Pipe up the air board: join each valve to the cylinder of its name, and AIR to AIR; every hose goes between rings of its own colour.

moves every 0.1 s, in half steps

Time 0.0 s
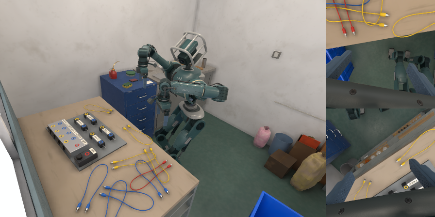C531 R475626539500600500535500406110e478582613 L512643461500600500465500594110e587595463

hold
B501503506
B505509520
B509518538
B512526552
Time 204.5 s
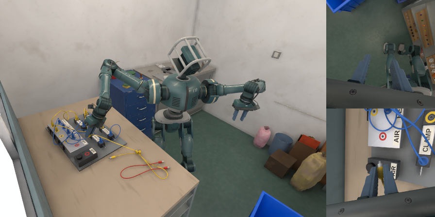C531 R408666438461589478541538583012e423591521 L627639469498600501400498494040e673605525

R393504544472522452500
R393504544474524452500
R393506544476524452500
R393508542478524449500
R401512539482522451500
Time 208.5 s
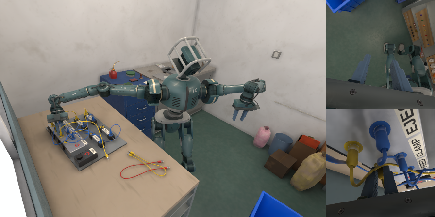C531 R358686458526582449589500545012e413629514 L627639469499600501400499494040e673605525

hold
hold
hold
R500500500500500500500
hold
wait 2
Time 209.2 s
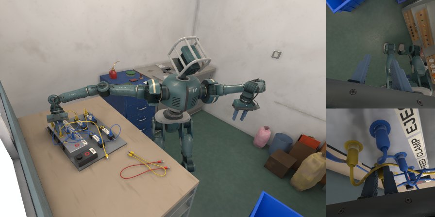C531 R358686458526582450589500545012e413628514 L627639469499600501400499494040e673605525

R500500500500500500512
hold
hold
hold
R500500500
R500496502
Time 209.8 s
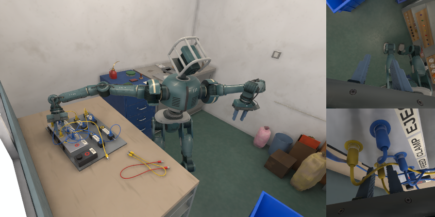C531 R358686458526582450589500545024e413628514 L627639469499600501400499494040e673605525

R498492502
R495482508498498502500
R493472513498494504500
R489458521498490506500
R490448523497488508500
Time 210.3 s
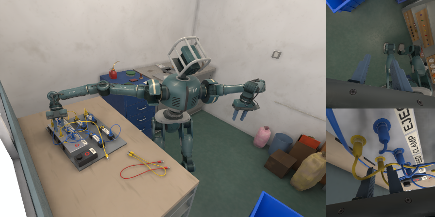C531 R356680461526583450587503549024e413627514 L627639469499600501400499494040e673605525

R501448518495480512500
R517450509491468519516
R540460495488452529500
R559472482487442535500
R572478473485434537500e511476563
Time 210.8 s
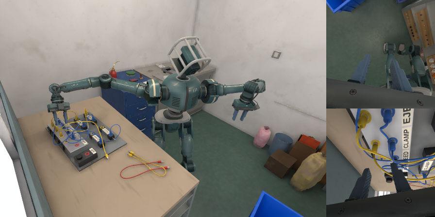C531 R363668461525584452564523573040e414618526 L627639469499600501400499494040e673605525

R574482471483430539500e510490553
R576488470483430539500e509496545
R576492470483430539500
R578496470483428537500
R576500470483428537500
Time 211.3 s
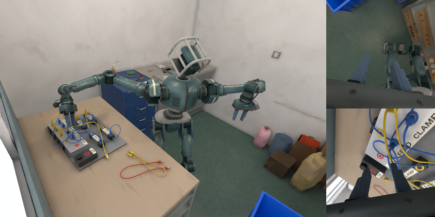C531 R383665454524586455497547588040e417616537 L627639469499600501400499494040e673605525

R576502472485428537500
R576502472485426535500e501510508
R576500470485426535500e498516504
R576502470483426535500
R576502470482428533500
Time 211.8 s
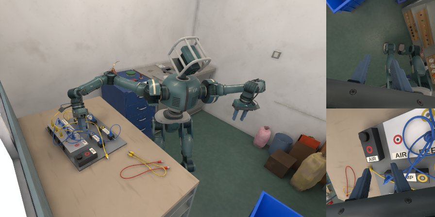C531 R402666446524588459431545556040e417618539 L627639469499600501400499494040e673605525

R576504472484426533500
R576512470484426533500
R576524470484426533500e492516478
R576540470484426531500e492516475
R576552470484426531500e492516467
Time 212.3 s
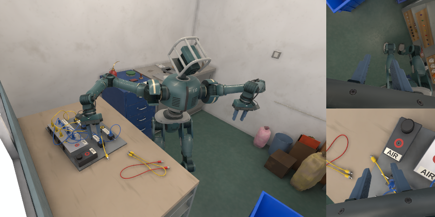C531 R422670438524589462403523492040e415621534 L627639469499600501400499494040e673605525

R568564473486430529500
R560568474486436527500
R543562479489452521500
R527548482495468512500
R509526489498484506500
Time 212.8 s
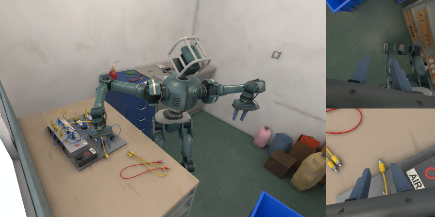C531 R436686432523591465416501445040e413623525 L627639469499600501400499494040e673605525

R502510496
hold
hold
R502516498496500496482
R504532498491500493500
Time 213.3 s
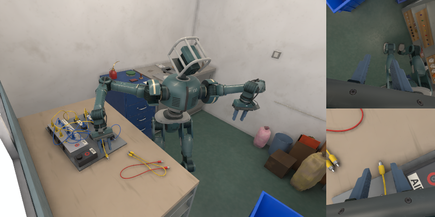C531 R436688432524590465418500443039e413623524 L627639469499600501400499494040e673605525

R504540498489502493500
R504536498492502495500
R504530498496500496500
R502522498
R500518500
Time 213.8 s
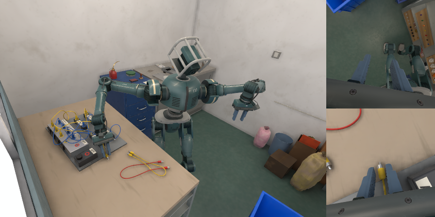C531 R437697431528587460418500443022e413624524 L627639469499600501400499494040e673605525

R498514500
hold
R500502500
hold
R500500500500500500478
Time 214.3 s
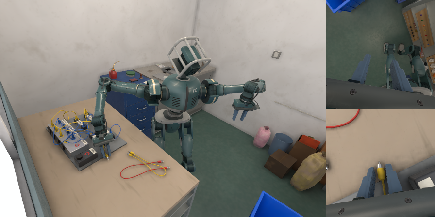C531 R437698431528587460418500443022e413624523 L627639469499600501400499494040e673605525

R500500500
hold
hold
hold
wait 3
R498480502500498502500e501504508
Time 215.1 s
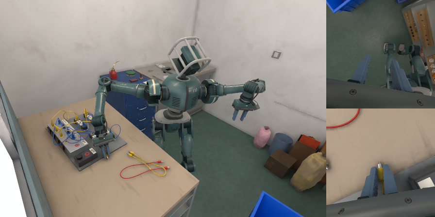C531 R437698431528587460418500443012e413624523 L627639469499600501400499494040e673605525

R496458504503496508500e501502514
R487432515505494516500
R478416526510490523500
R465406539514486531500
R455404549519480539500
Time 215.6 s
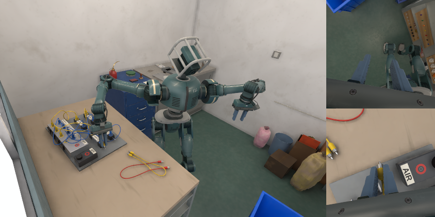C531 R431679437513594469424489436012e414622529 L627639469499600501400499494040e673605525

R443412564525476546500e503484520
R433430575530472552500e505482514
R426462582536468556500e507474516
R422494588542466557500e509470515
R420522588548466557500
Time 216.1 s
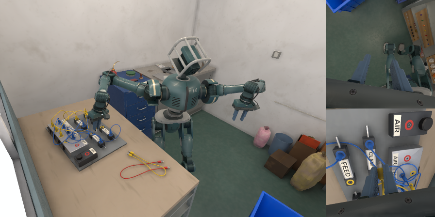C531 R413667458472596496453482414012e416616534 L627639469499600501400499494040e673605525

R422538586550468555500
R437552571543474543500
R457558549534482532500
R478552526521490518500
R493540509509494509500
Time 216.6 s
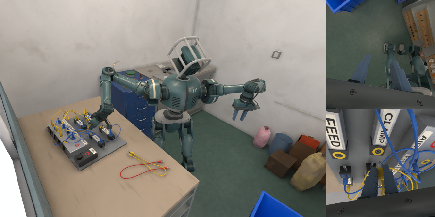C531 R401680471444581516472500404012e417609532 L627639469499600501400499494040e673605525

R500522500502498502500
hold
hold
R500500500
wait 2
R500504498
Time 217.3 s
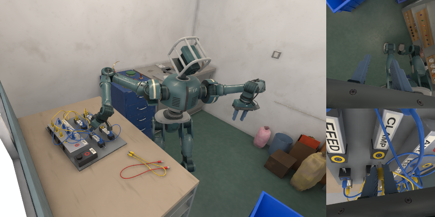C531 R401682471444581516472500404012e417609530 L627639469499600501400499494040e673605525

R500512498500500502500
R500516498
R502516500
R500514500
R500512500
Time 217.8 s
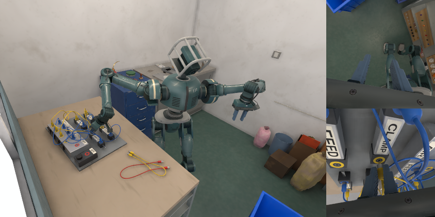C531 R402685471443581516472500404012e416609528 L627639469499600501400499494040e673605525

R500512500
R500512498e498510496
hold
hold
hold
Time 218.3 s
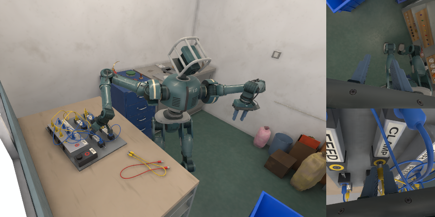C531 R402687471442580517472500404012e416611528 L627639469498600501400499494040e673605525

R500510498
R498518498
R498528498
R498534498
R498538498
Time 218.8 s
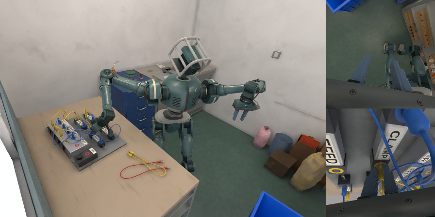C531 R402688471441579517472499404012e415611526 L627639470498600501400498494040e673605525

R498532498
hold
hold
R498522498
R498510500
R498502500
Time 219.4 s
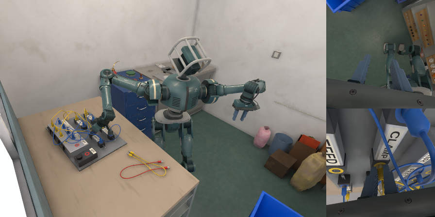C531 R402688471441579517472500404012e415611526 L627639470498600501400498494040e673605525

R498496500
hold
hold
hold
R500500500500500500500
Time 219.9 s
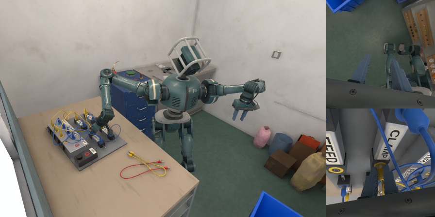C531 R402688471443581516472500404012e416610527 L627639469499600501400499494040e673605525

hold
hold
hold
R500500500500500500512
hold
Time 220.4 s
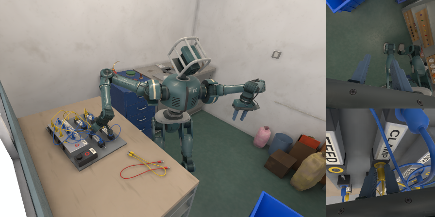C531 R401688471443581516472500404021e416610527 L627639469499600501400499494040e673605525

hold
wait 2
R502498500
R502492498
R508482497
R514470497500500496500
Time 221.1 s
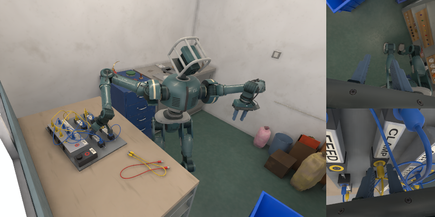C531 R402686470443581516472500404024e416610528 L627639469499600501400499494040e673605525

R522458494500500494500
R527450492497500492500
R535450489497500490500
R545452487497500484516e498512506
R567456477496498474500
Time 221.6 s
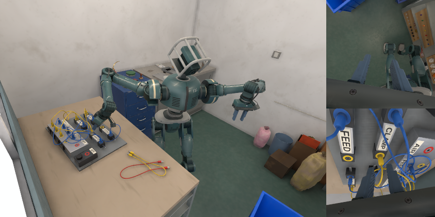C531 R410674468450586515472500404028e416610530 L627639469499600501400499494040e673605525

R592462467493498462500
R613468458493498452500
R623474453490498447500
R629486451490496445500
R633496450490496445500
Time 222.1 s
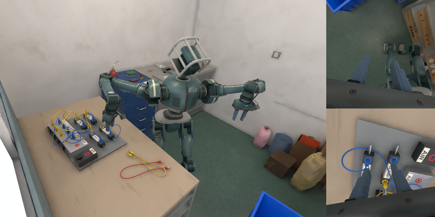C531 R438666458488599507476504403040e414617523 L627639469499600501400499494040e673605525

R635508450488498445500
R631518450488498445500
R627534451488498447500
R621550453488498449500
R619556453488498451500
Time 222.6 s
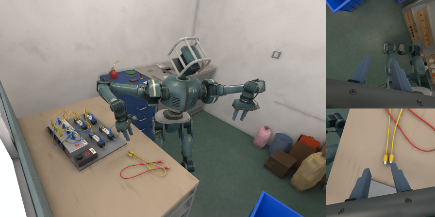C531 R471672445534594497480504402040e413622511 L627639469499600501400499494040e673605525

R617556453486498449500
R619552453486500449500
R617548453486500449500
R607546458489500453500
R594548465489500459500
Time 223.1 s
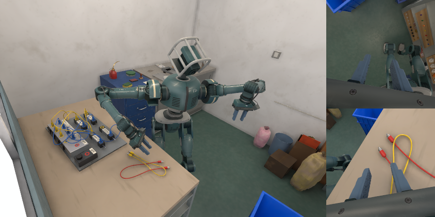C531 R501684434571569489484502401040e415630497 L627639469499600501400499494040e673605525

R565544477492500473500
R537540487495500484500
R514526495495502492500
R504514500
hold
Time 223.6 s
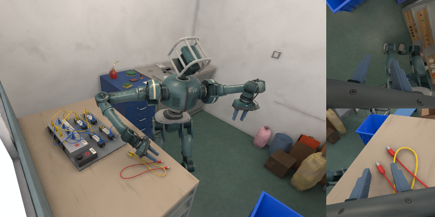C531 R511692431581557486483499401040e418635490 L627639469499600501400499494040e673605525

hold
R508504501502492500490
R518508501502484500500
R526512500500478500500
R528516500500476500500
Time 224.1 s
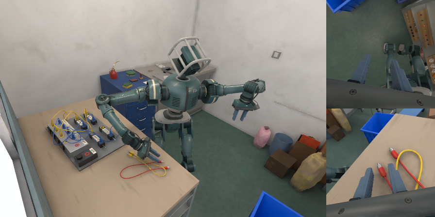C531 R514693431582557494493500400030e420638486 L627639469499600501400499494040e673605525

R522522500500482500500e518514467
R512526499500490500500
R504526500
R502524502
R500518500
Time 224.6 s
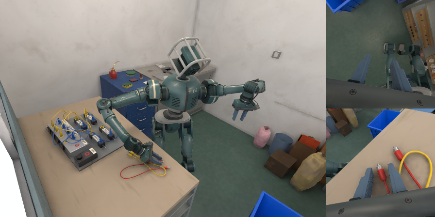C531 R517699431582557501502500400030e423641480 L627639469499600501400499494040e673605525

R500516500500500500470
R500518500
hold
hold
R499518490
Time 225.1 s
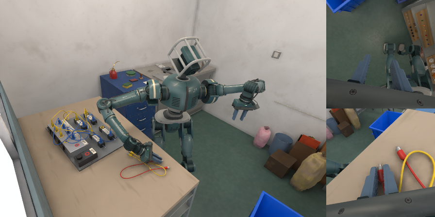C531 R517699432583556503503501400012e423642481 L627639470499600501400499494040e673605525

hold
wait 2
R499510490498504504510
R499504490498504504508
R495502492
R490502499
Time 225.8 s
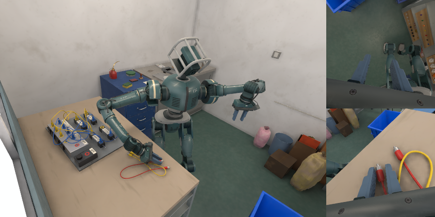C531 R517699431582557502502501400020e423641480 L627639469499600501400499494040e673606525

R490508499
R494516500
R496518500
R496518500500500504480
hold
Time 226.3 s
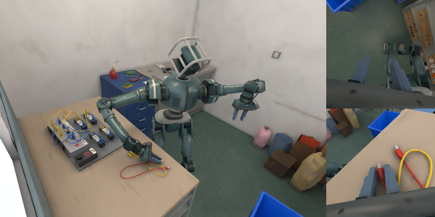C531 R516699432583556502502501400013e422641481 L627639470499600501400499494040e673605525

hold
hold
hold
hold
R489500489501508508500
R479484484501520514500
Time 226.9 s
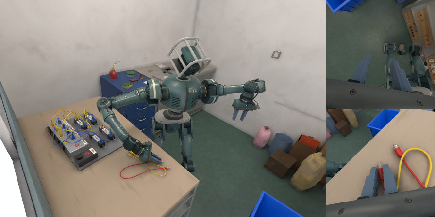C531 R515699430581559500499501400012e422641481 L627639469499600501400499494040e673606525

R462472477504538522500
R448468476508552527500
R438470470510560531500
R434474469512562533500
R429474467516566533500
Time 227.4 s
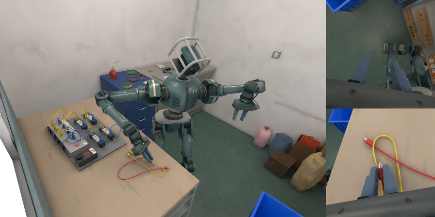C531 R501691424556578472453503412012e417633490 L627639469499600501400499494040e673605525

R423470465522572532500
R419468462528578530500
R417470462532580528500
R417472466536578525500
R416476470539578519500
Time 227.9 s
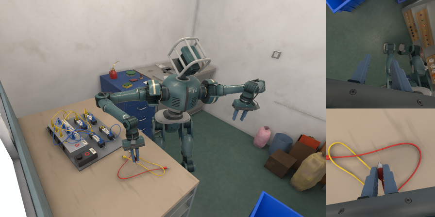C531 R480684415513595473408502462012e419633485 L627639469499600501400499494040e673605525

R412480474543578511500
R410484476544578505500e523494456
R412484476544576501500
R412484478544576495500
R410486480541576489500
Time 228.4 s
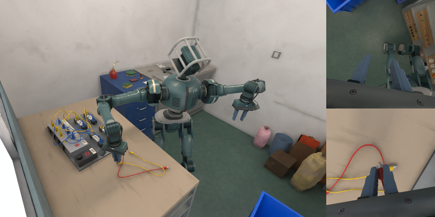C531 R456679408506600508405503532012e425632475 L627639469499600501400499494040e673605525

R410486478537574483500
R412484480535572479500
R413482490530576476500
R414480504526578476500
R414476524520580474500
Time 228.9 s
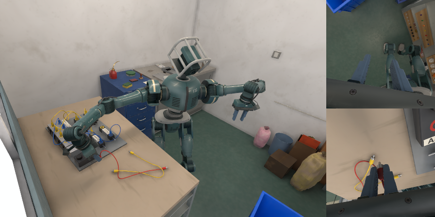C531 R434674406537591521447502585012e430632468 L627639469499600501400499494040e673605525

R415472540514582475500
R413470550508584477500
R416468554505586484500
R416468556503586492500
R416470558502588496500
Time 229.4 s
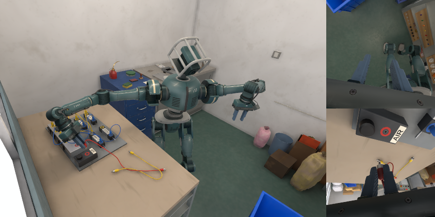C531 R412666420554583488521500598012e418630489 L627639469499600501400499494040e673605525

R418478562500588498500
R421488568500588500500e477478646
R423500574500588500500e490484641
R429518571500582500500e503488628
R446550558500564500500
